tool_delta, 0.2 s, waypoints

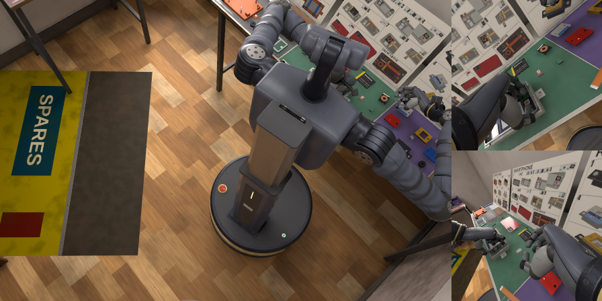R 688 1241 766, -75 63 21, 27 0 96, 2, tips 17 34 106, 18 60 108, 6 43 74, -10 40 66, -21 39 59. L 527 1333 845, 1 100 -7, -81 -3 -58, 13, tips 17 -27 107, 17 -67 108, 6 -43 74, -9 -39 65, -21 -39 59. Base. Camera 2164, 3 92 40, 100 -4 0

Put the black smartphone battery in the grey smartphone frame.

R500500500500500500501t500500500i500500500m500500500r500500500l500500500 L501477485500502499521t497513506i498484506m500500500r499499501l500500500 B500500500
